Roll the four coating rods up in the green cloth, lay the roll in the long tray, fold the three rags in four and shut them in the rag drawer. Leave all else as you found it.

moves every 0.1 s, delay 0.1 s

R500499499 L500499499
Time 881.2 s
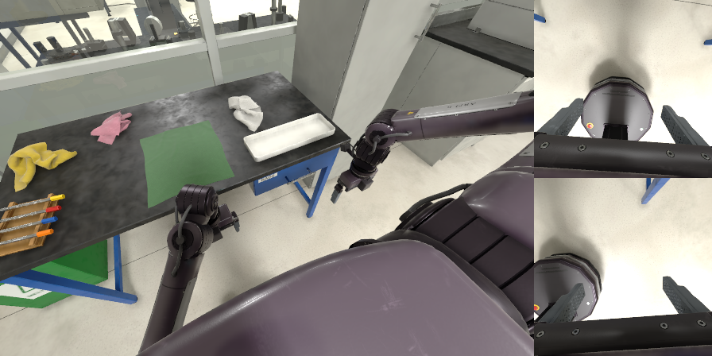C555 R568656342500600500588500548110e605537300 L461651300500600500588500548110e445629217 E472553

E510498
E534494
E567487
E597482
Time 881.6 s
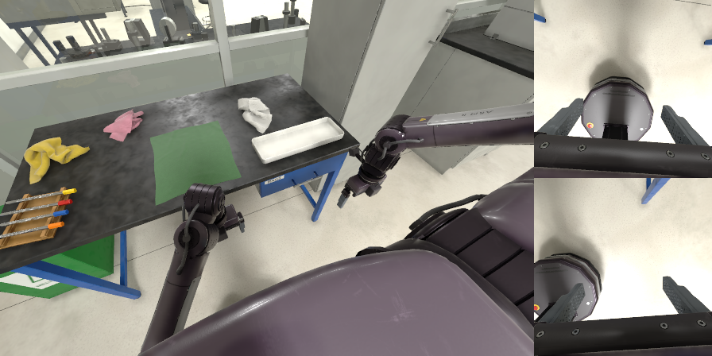C554 R577657336500600500591500541110e610538291 L467651303500600500591500541110e444629221 E476552

E616478
L499500499 E618478
E603480
E572486
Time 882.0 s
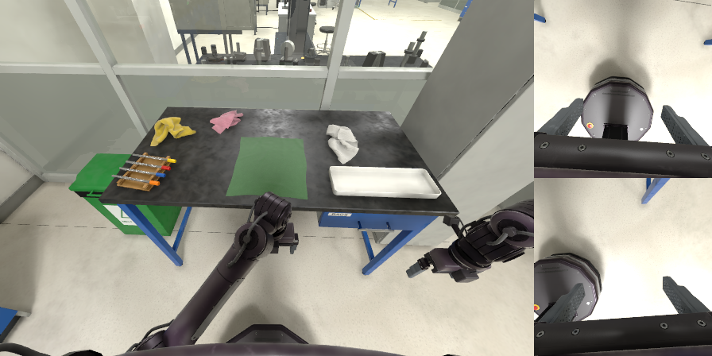C549 R618659286500600500600500493110e626540230 L505654308500600500600500493110e447631246 E504547

hold
hold
hold
hold
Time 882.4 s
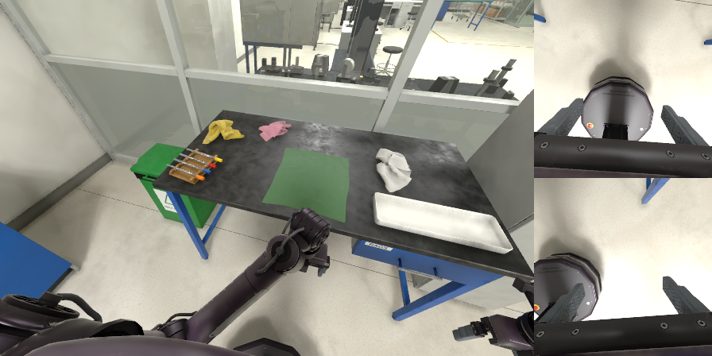C547 R626659262500600500597500475110e625541206 L520654305500600500597500475110e451632255 E515545

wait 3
R499497499 L499498499
R499493499e500496500 L499494499e501494501
R499488499e501491500 L499488499e501488500
R499482499e501485500 L499482500e501482500
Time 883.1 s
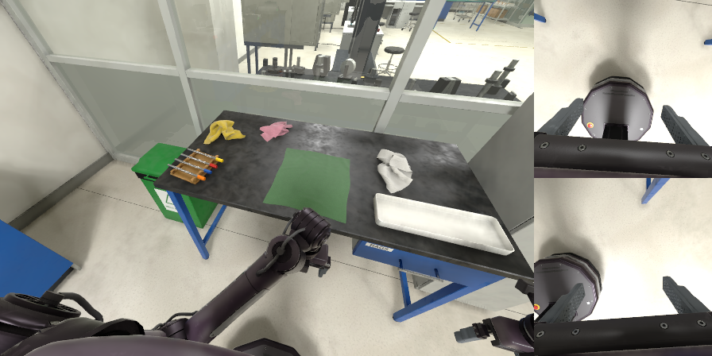C547 R627659262500600500597500475110e624540205 L520654304500600500597500475110e451632255 E515545

R498477499e500481500 L499478499e502479501
R499473499e499477500 L499474499e502479502
R499475499e499477500 L499475500e502480502
R499478500e500481500 L499478500e502480502
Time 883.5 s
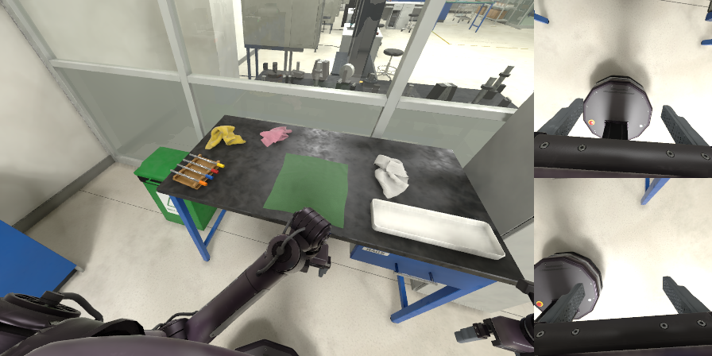C547 R627658262500600500597500475110e624537205 L520653304500600500597500475110e452631256 E515545

R499479499e501482500 L499480499e501480501
R499480499e501483500 L499481499e501480500
R499480499e501483500 L499480499e501480500
R499479499e501483500 L499480499e501480501
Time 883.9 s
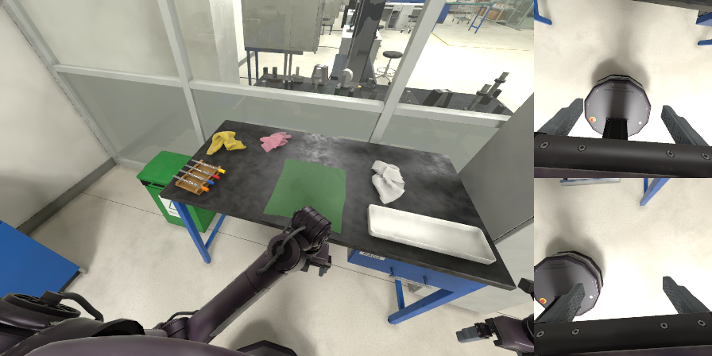C547 R627658262500600500597500475110e624539205 L520653304500600500597500475110e452632256 E515545

R499478499e500482500 L499479500e501480501
R498479499e501482500 L498480500e501480501
R498480499e501483501 L499480499e501480501
R499481499e501484501 L499481499e501480500
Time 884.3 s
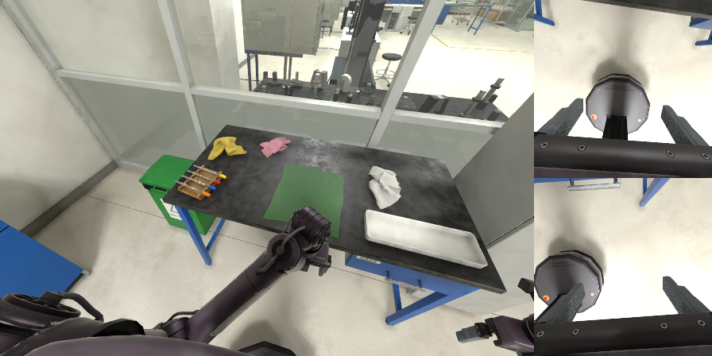C547 R626657262500600500597500475110e624539205 L520653305500600500597500475110e452632256 E515545

R499479499e501482500 L499479499e501480501
R499478499e500482500 L499479499e501480501
R499479499e501483500 L498480500e501480501
R499482499e501485500 L498483500e501480500
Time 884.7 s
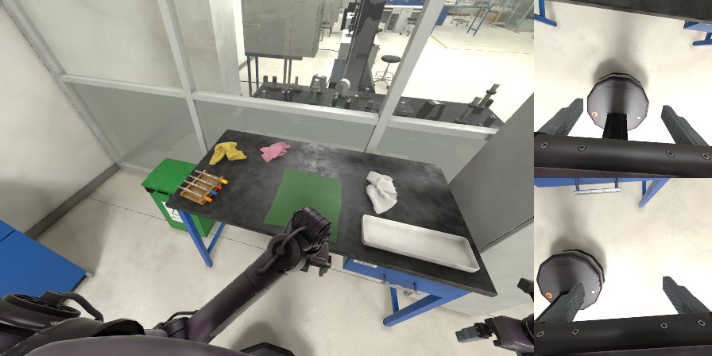C547 R626658262500600500597500475110e624539205 L520653304500600500597500475110e452632256 E515545

R499486499e502489501 L499487499e500480499
R499492499 L499492499e500488499
hold
hold
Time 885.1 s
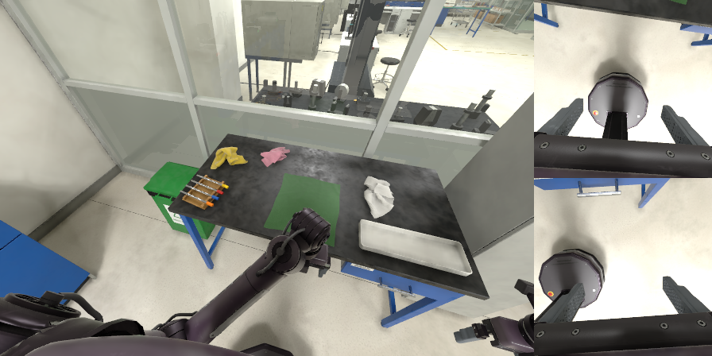C547 R627660262500600500597500475110e625541205 L520655305500600500597500475110e451632255 E515545

hold
hold
L499499499
hold
Le505500496
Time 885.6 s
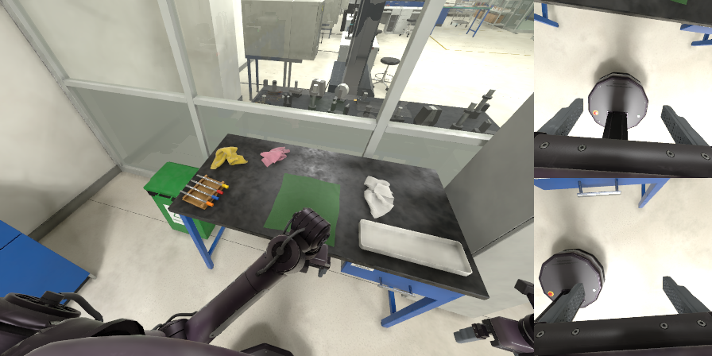C547 R627659262500600500597500475110e624540205 L520654304500600500597500475110e451632255 E515545

Le507500492
hold
R498499500500498500500 L497500502501501500500e503500497
R496500501500495500500 L496502505502502500500
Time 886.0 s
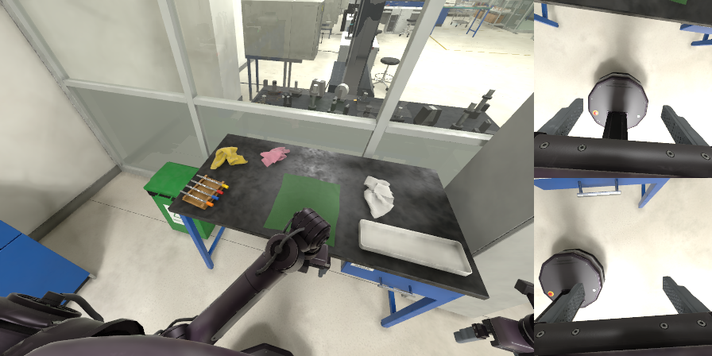C547 R626659262500600500597500475110e624540205 L520655305500600500597500474110e453632253 E515545

R495501501500492500500 L494504510503503499500
R494502502500489500500 L491505514504505499500
R493502503500486499500 L488506516505507500500
R493502504500484499500 L486507518505507500500
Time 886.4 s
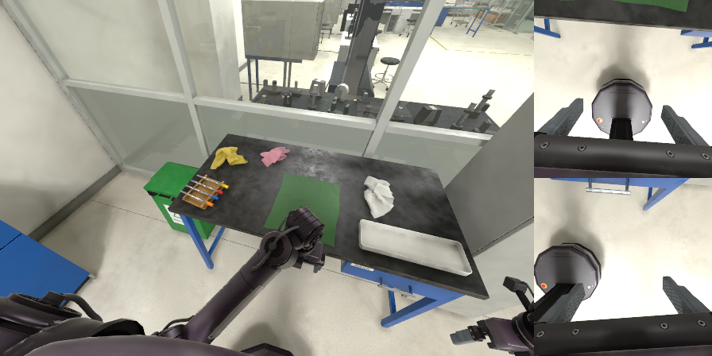C547 R625661263500600500599500489110e625542206 L517657310501600505595501468110e451632253 E515545

R492503504500483500500 L484507518505507499500
R493503503501483500500 L483507518506507499500
R493502503500484500500 L482507517506508499500
R493502503500484500500 L481506515506507499500
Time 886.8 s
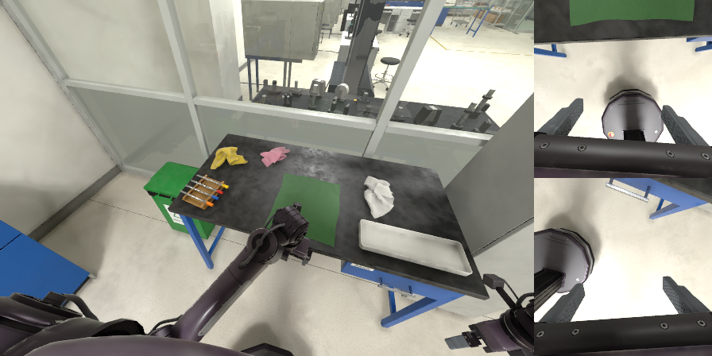C547 R622662265500600500599500515110e626547206 L511660318502599513591503458110e446633252 E515545

R493503502500483500500e501511500 L480506514506507499500
R493502502500483500500e501511499 L478506513506507500500e486500494
R493501501500484500500 L477505511506507500500e485497491
R494501500500485499497e501503502 L476504509505508500493e487497488
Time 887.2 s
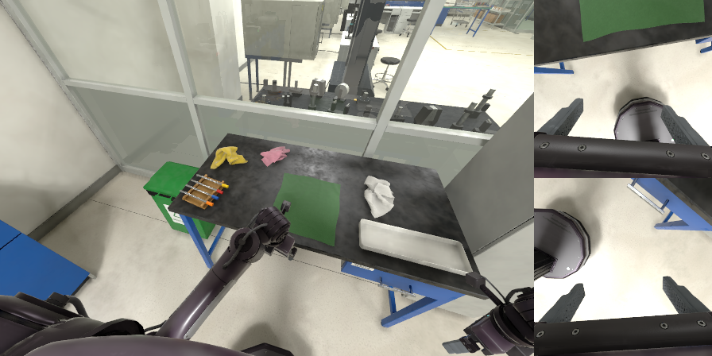C547 R619664267500600500590500543110e627553205 L501663325505597523585508447110e438633248 E515545

R494502500501487500500e501497506 L475505507502511501500e498500485
R494501500501489500493e501495507 L473504506500514502486e509501483
R494501500500491500500e501495508 L472504505499516502500e515501483
R494501500500492500496 L471505505498516503488
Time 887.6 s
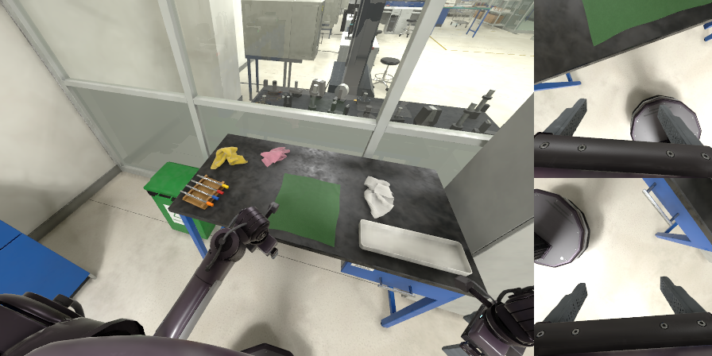C547 R617665267500600500582500557103e627552207 L491665328508597523574510433096e439633242 E515545

R494501500500492500500 L469505504498516503500
R494501501500491500497 L467504504498516503493
R494501500500491500500 L466504504498516503500
R494501500500492500500 L468504503499515503500
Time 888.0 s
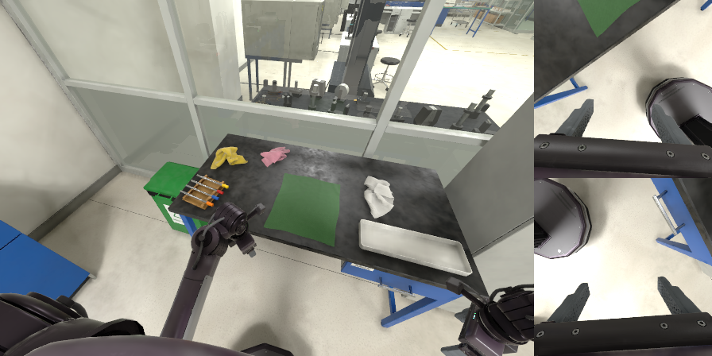C547 R615666268500600500574500568096e627550211 L477668330509598517554510417081e448632237 E515545

L481502501500509502500e504499500
Le493500500
R499499499501500500500 L499499499500500500500e488501500
Le488501500
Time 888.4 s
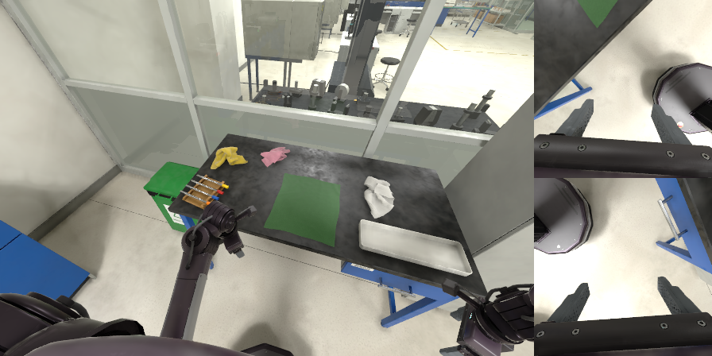C547 R614667268500600500570500572096e627549212 L471669331509598515545510411081e450632235 E515545

Le489501501
R499499499500499500496 L494500500500502500493
R497500500500495500500 L479502501499508501500e504500502
R495501500500492499492 L467503502498514502485e510500504
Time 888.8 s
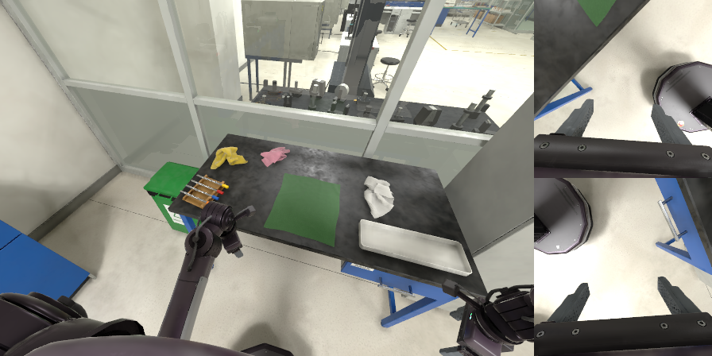C547 R614667268500600500569500573096e627549213 L469669331509598515542510410081e448632235 E515545

R495501500500492499500 L461504502498516503500e513500506
R495500500500491500489 L459504501498516503493
R495500500500491500500 L458503500499516503500
R495501500500491500496 L456503499499517503492e501501510
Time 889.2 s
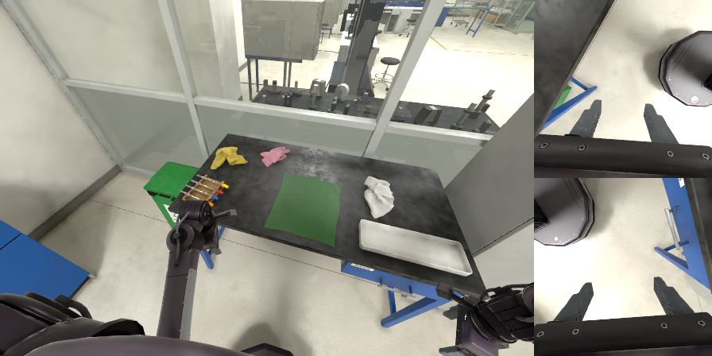C547 R612668268500600500558500581085e627547215 L452671332508599510519508402059e454632237 E515545

R495501500500491500500 L455503499498517503500
R495500500500492500496 L453503499498516503493
R496500500500492500500 L452502497498516503500
R496501500500491500497 L451502496498516504493
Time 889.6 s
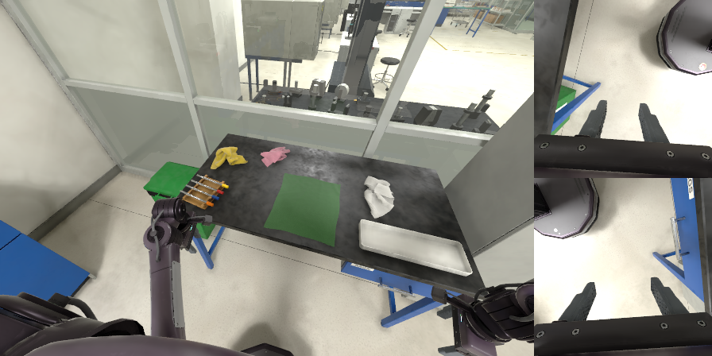C547 R610669269500600500545500589077e627546219 L429672331506600504490505401044e455632245 E515545

R496501500500491500500 L450502496499516504500
R496500499500492500497 L450502495499516503494
R497499499500492500500 L454501495498515502500
R498500500500493500500 L461500495499512502500
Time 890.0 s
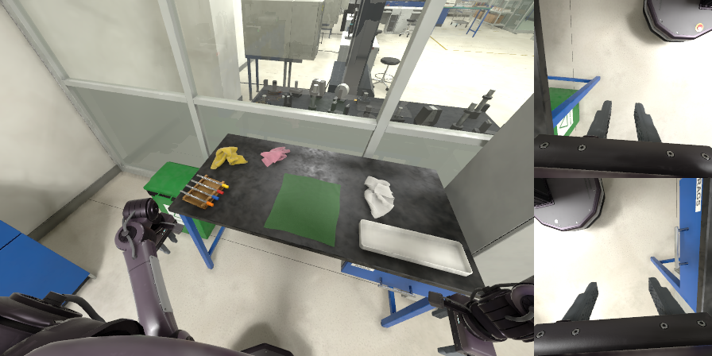C547 R609669269500600500535500594071e627545221 L410673329502600502468502405031e452633250 E515545

R498500500500496500500 L473500496499508502500
R499499499501498500500 L484500497499504501500
L493499499
hold
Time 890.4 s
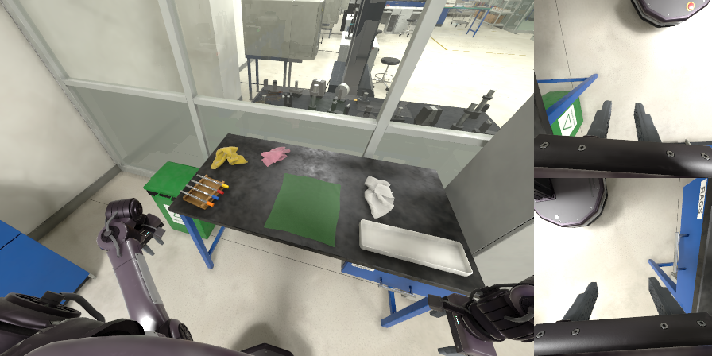C547 R609669269500600500529500596071e627544221 L400673328501600500458500409031e448632254 E515545

L500500499
hold
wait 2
R499498498 L499500498
R498498498
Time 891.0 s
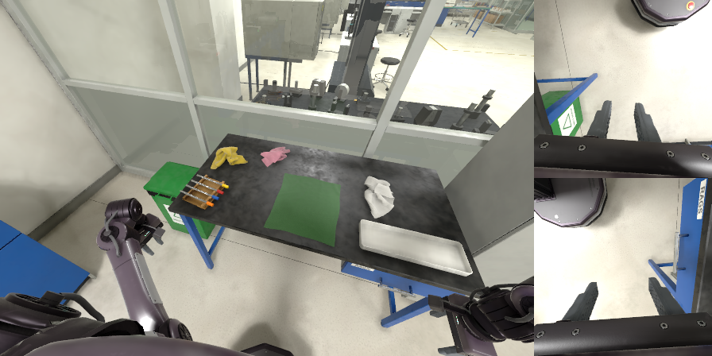C547 R609669269500600500529500596071e627545221 L400673328501600500459500409031e448632255 E515545

L499499499
hold
hold
L499500499
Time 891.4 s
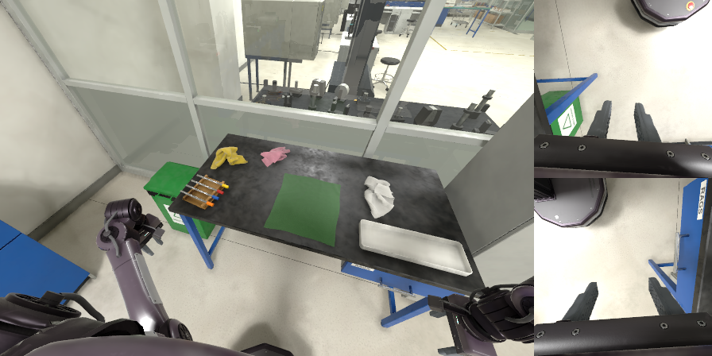C547 R609669269500600500529500596071e627545221 L400673328501600500459500409031e448632255 E515545

B503500500
L499500499 B510500500
B518500500
B526500500
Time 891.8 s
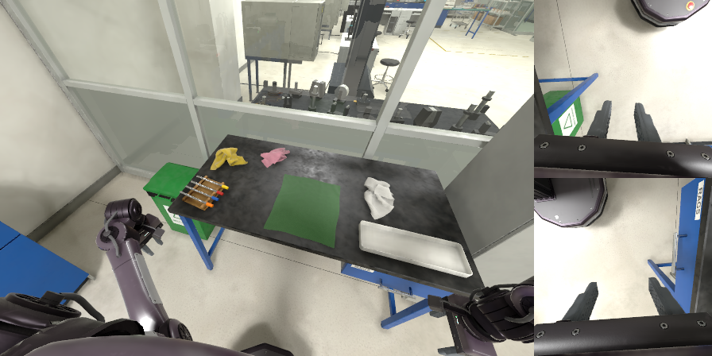C546 R609669270500600501529499596071e627545222 L400673329501600500459500409031e448633255 E515545

B534500500
B540500500
B545500500
B549500500
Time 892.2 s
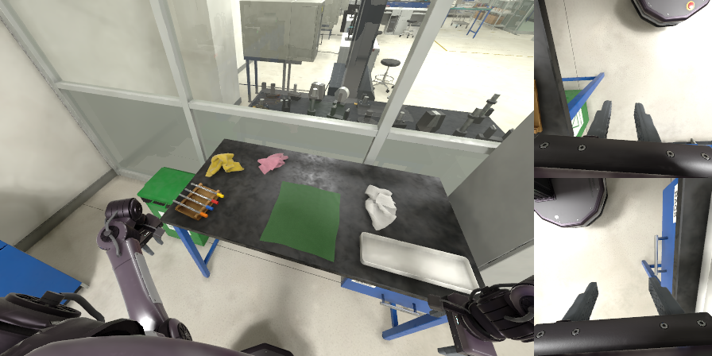C547 R609669269500600500529500596071e626544219 L400673328501600500459500409031e447633253 E515545

B550500500
B550500500
B549500500
B548500500
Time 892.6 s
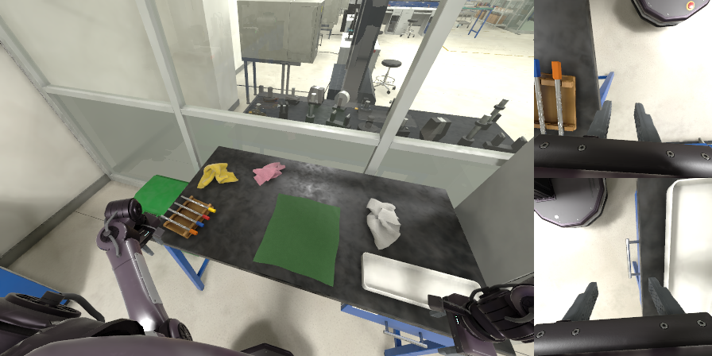C547 R609669269500600500529500596071e626544218 L400673328501600500459500409031e447632252 E515545

B544500500
B538500500
B532500500
B525500500
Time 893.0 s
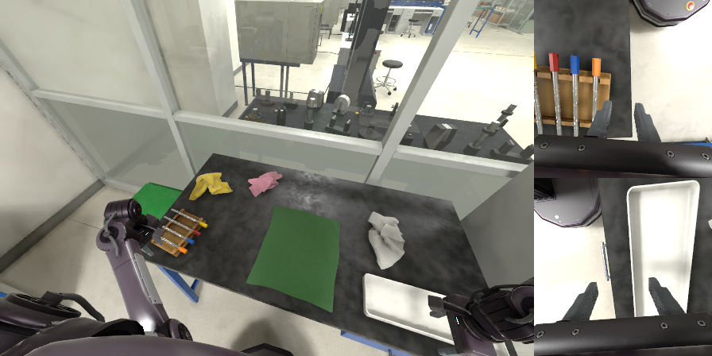C547 R609669268500600500529500596071e626544218 L399673327501600500459500409031e447632252 E515545

B517500500
B508500500
hold
hold
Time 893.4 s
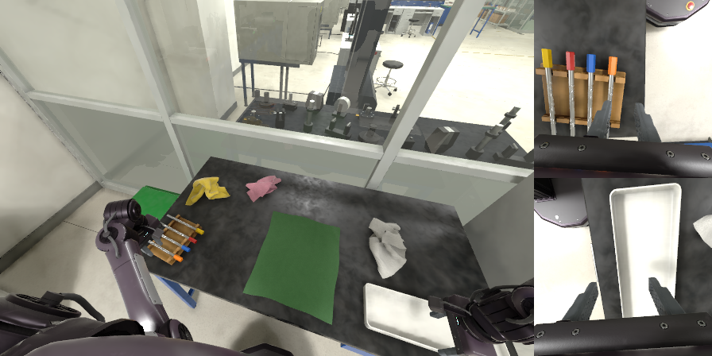C547 R608669268500600500529500596071e626545219 L399673327501600500459500409031e447632253 E515545

hold
hold
hold
hold
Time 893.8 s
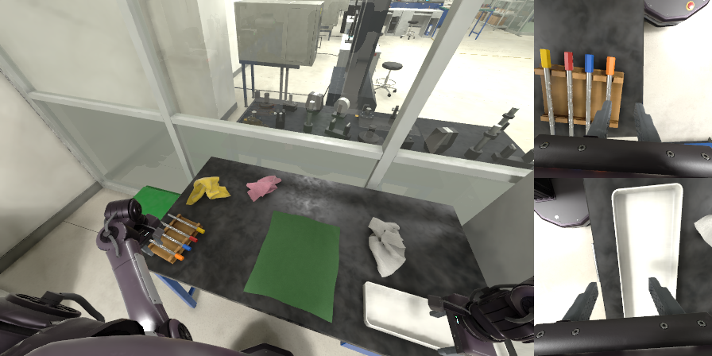C547 R609669269500600500529500596071e627545221 L400673328501600500459500409031e448633255 E515545

hold
hold
hold
E500510
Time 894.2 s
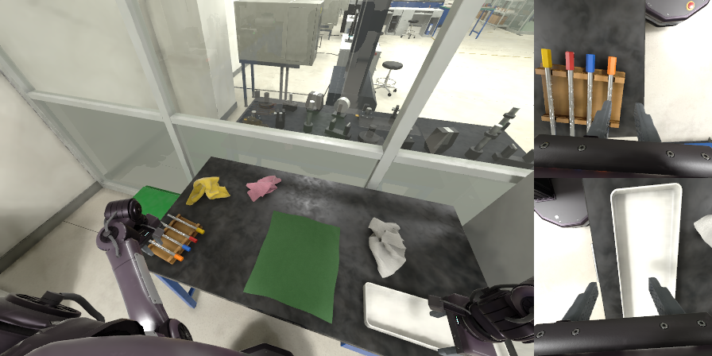C547 R609669269500600500529500596071e627545221 L400673328501600500459500409031e448632255 E515545

E500532
E500556
E500566
E500553
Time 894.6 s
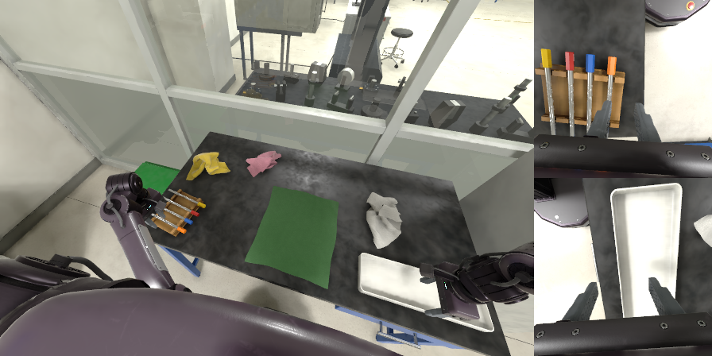C558 R609665271500600500529500596071e627540222 L400669330501600500458500409031e448628256 E515556

hold
hold
hold
hold
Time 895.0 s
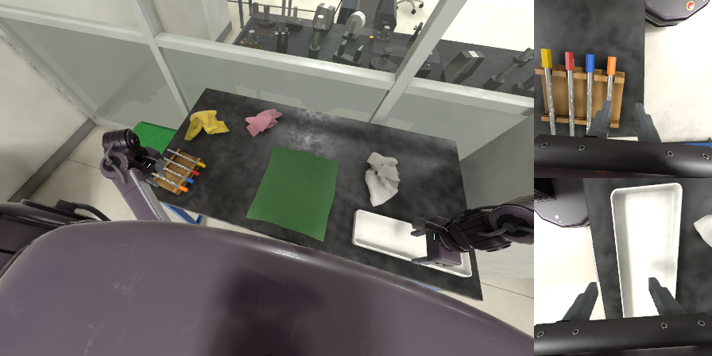C564 R609663272500600500529500596071e627538224 L400667331501600500458500409031e448626258 E515562

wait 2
L499500500500500500497
L497503503
L494507508
L490514514500501500500
L487520519
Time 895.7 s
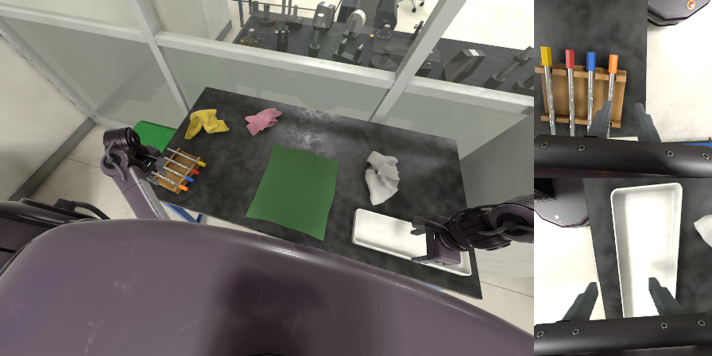C564 R609663272500600500529500596071e627538224 L399669333501600499458500409031e446626259 E515562

L488524519501501500496
L490524516501502501500
L494523509
L498521502
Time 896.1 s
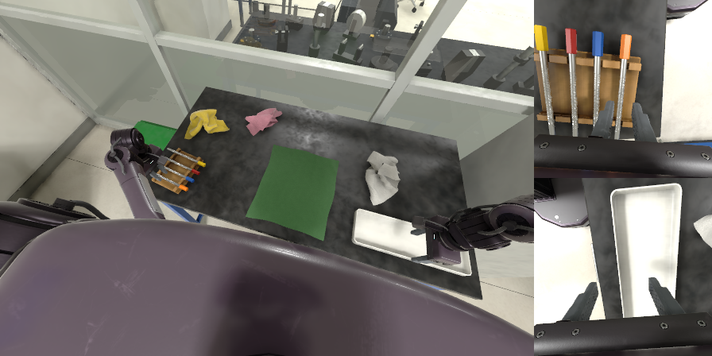C564 R609663272500600500529500596071e627538223 L394680342500600499456499410024e436625263 E515562

L500517499
L500513499
L500510499
L499505499
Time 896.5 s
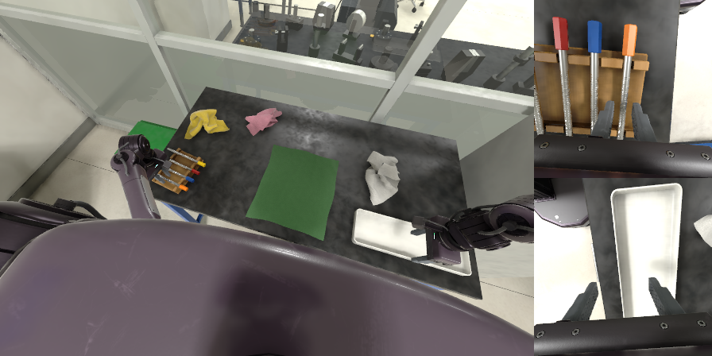C564 R609663272500600500529500596071e627538224 L394688342500600500456500410024e434625263 E515562

L499502499
hold
hold
hold
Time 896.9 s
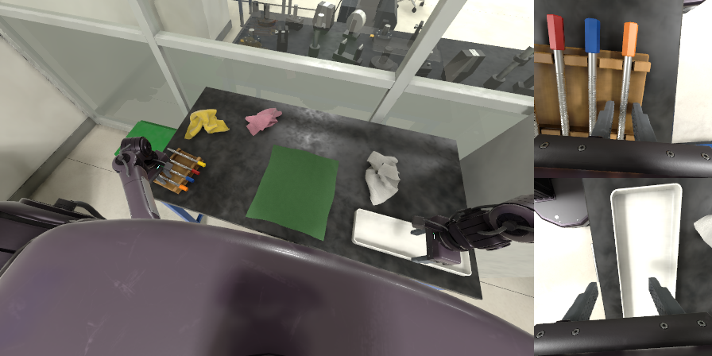C564 R609663272500600500529500596071e627538224 L393689342500600500456500410024e433625263 E515562

hold
L500499499500500500494
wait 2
L500500499500500499494
hold
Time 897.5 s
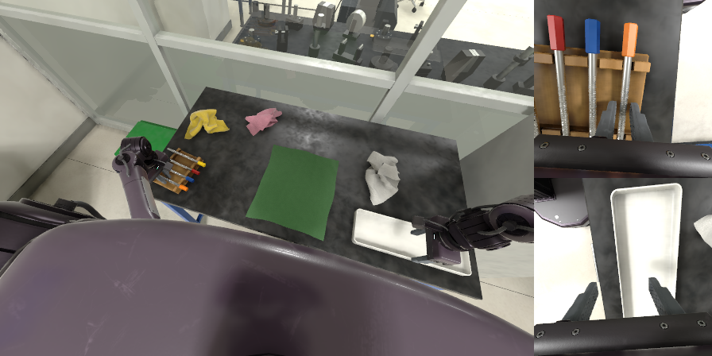C564 R609663272500600500529500596071e627538224 L394688342500600500456500410014e434625262 E515562

L499500500500500500495
hold
L499499499501500500497
hold
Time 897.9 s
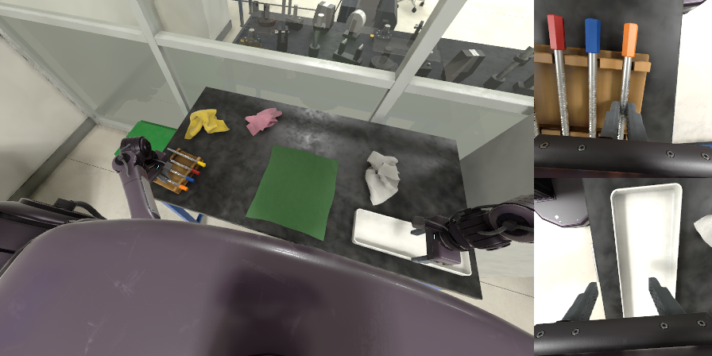C564 R609663272500600500529500596071e627538224 L393689342500600500456500410009e433625263 E515562

L500499499500500500500
hold
hold
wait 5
L500496499
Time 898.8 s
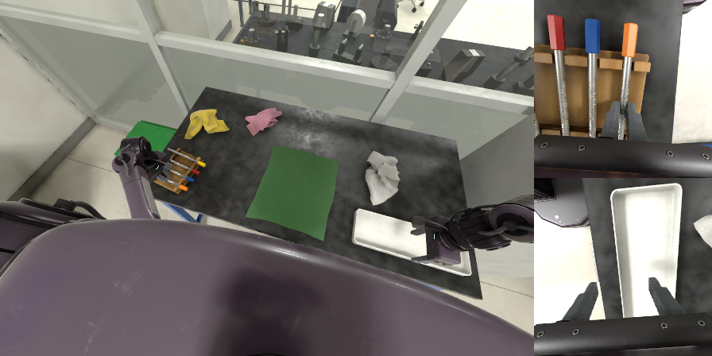C564 R609663272500600500529500596071e627538224 L394689342500600500456500410009e434625263 E515562

L500492499
L500487499
L500482499
L500479499
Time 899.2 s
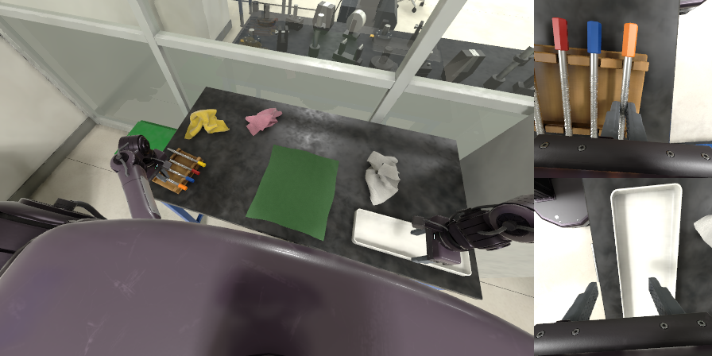C564 R609663272500600500529500596071e627538224 L394685342500600500456500410009e435625263 E515562

L500479499
L500486499
L502493499
L507497498500499500500
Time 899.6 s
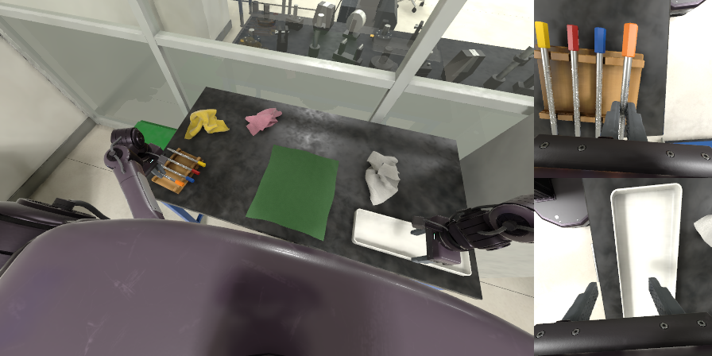C564 R609663272500600500529500596071e627538224 L394677342500600500456500410009e437625264 E515562

L512498496
L519499493500498500500
L526499492
L531499491500499500500
